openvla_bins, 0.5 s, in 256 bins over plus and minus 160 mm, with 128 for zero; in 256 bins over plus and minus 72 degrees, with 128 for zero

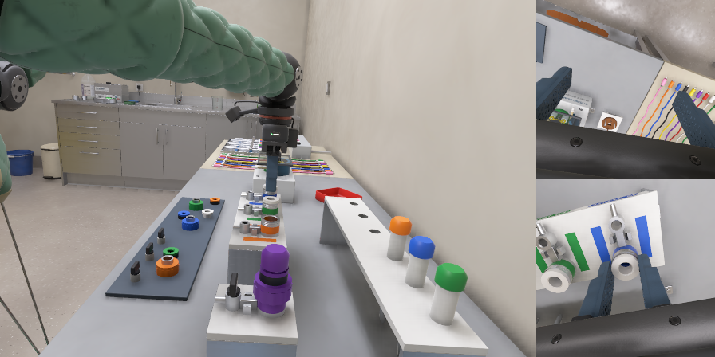R 6 9 664, -6 96 26, -1 -26 96, 27. L -300 -359 1114, -7 96 26, -13 -27 95, 110. Base. Camera 335, 7 -96 -26

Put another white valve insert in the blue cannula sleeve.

128 128 128 128 128 129 98 128 128 128 128 128 128 255 128 128 128
